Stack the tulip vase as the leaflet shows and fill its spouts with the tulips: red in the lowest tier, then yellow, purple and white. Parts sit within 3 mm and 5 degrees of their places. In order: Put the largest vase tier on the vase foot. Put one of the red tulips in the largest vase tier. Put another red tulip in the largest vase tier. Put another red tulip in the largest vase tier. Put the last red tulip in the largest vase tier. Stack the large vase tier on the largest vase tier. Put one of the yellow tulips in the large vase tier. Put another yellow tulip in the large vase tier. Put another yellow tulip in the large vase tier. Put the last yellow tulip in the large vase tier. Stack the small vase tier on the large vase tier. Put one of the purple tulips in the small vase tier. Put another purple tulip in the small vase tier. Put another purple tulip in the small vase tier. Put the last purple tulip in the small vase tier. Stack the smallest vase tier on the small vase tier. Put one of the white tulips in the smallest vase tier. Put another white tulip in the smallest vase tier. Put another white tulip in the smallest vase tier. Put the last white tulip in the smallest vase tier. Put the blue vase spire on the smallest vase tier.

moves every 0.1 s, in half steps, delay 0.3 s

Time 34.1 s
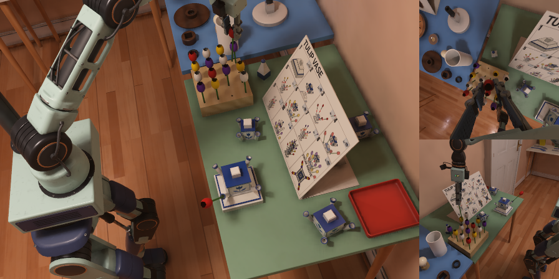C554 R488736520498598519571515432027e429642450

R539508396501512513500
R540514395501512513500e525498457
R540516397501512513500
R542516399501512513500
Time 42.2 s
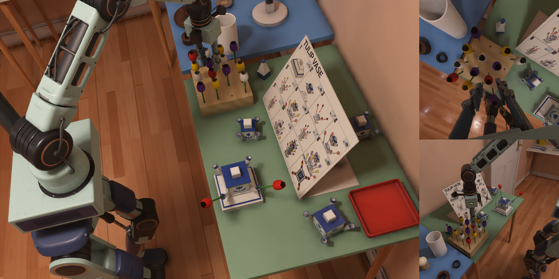C554 R465766522502600501585499447038e422646462

R500550500
R500554500
R500538500
R501518501
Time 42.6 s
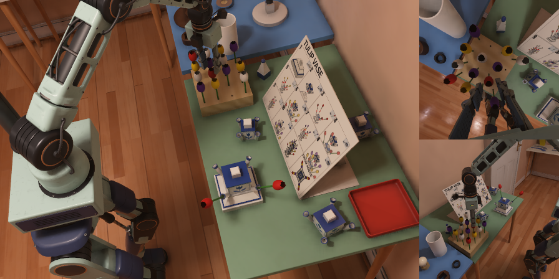C554 R465774522502600502584500446038e423649463

hold
hold
R500500500501500501484
hold
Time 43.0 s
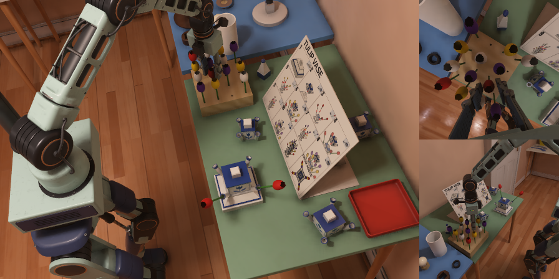C554 R465778522502600502584500446038e425652465

R501500499500500500500
hold
hold
hold
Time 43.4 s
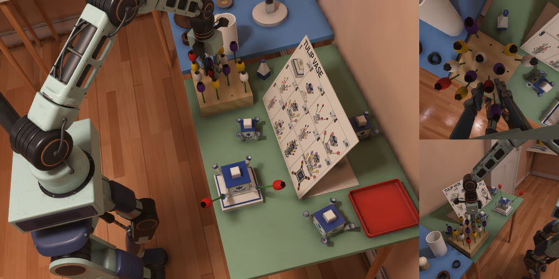C554 R465778522501600503584500446027e425652465

R500498500
R500484500
R499468499
R499442499
R497420500
R493402498497500500500
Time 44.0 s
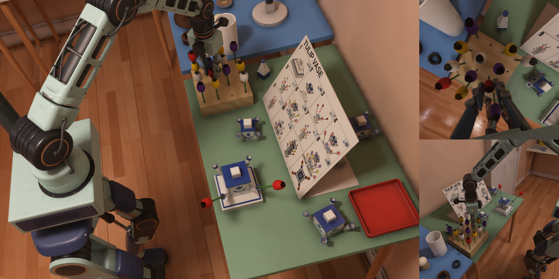C554 R465774522502600503584500446027e424650464

R486396491496500496500
R475398480493500493500
R467406465490500490500
R464422446489500486500
